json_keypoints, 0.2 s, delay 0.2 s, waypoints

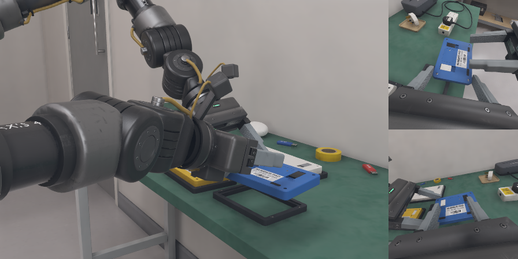R 650 239 135, 57 76 -31, 80 -60 0, 63. L 625 302 102, 63 -43 -64, -60 -80 -5, 90. Camera 685 -364 323, -21 95 -24, 98 22 0
{"right": {"points": [580.8, 147.6, 171.8, 616.4, 263.9, 135.2, 682.9, 213.7, 135.0]}, "left": {"points": [549.0, 354.2, 179.2, 592.0, 258.3, 99.5, 657.6, 346.0, 104.9]}}

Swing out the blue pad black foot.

{"right": {"points": [583.2, 150.9, 171.1, 618.5, 266.9, 133.1, 685.1, 216.9, 133.9]}, "left": {"points": [548.7, 354.5, 179.6, 594.8, 262.3, 100.4, 654.6, 342.0, 105.3]}}
